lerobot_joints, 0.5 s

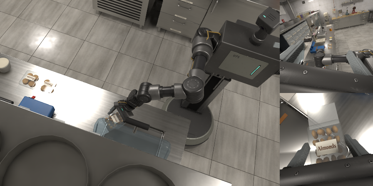R joints 97 -6 111 92 41 -20 48, 611 -584 190, 46 -41 -79, -65 -76 0, 89. L joints 113 23 -26 117 -66 11 -69, 312 -2 775, 10 -99 -12, -90 -4 -43, 110. Torso joints 859. Camera 1080 -443 1453, -48 -4 -88, -31 94 13
{"right_j1.pos": 97.3, "right_j2.pos": -5.8, "right_j3.pos": 111.5, "right_j4.pos": 91.8, "right_j5.pos": 41.3, "right_j6.pos": -19.9, "right_j7.pos": 48.3, "right_grip.pos": 81, "left_j1.pos": 113.2, "left_j2.pos": 23.2, "left_j3.pos": -25.6, "left_j4.pos": 117.0, "left_j5.pos": -66.2, "left_j6.pos": 11.0, "left_j7.pos": -69.5, "left_grip.pos": 100, "t1.pos": 859.2}

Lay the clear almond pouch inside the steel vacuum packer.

{"right_j1.pos": 96.8, "right_j2.pos": -7.9, "right_j3.pos": 110.9, "right_j4.pos": 87.7, "right_j5.pos": 50.6, "right_j6.pos": -25.3, "right_j7.pos": 32.5, "right_grip.pos": 78, "left_j1.pos": 113.2, "left_j2.pos": 23.2, "left_j3.pos": -25.5, "left_j4.pos": 117.1, "left_j5.pos": -66.2, "left_j6.pos": 11.0, "left_j7.pos": -69.4, "left_grip.pos": 100, "t1.pos": 859.3}
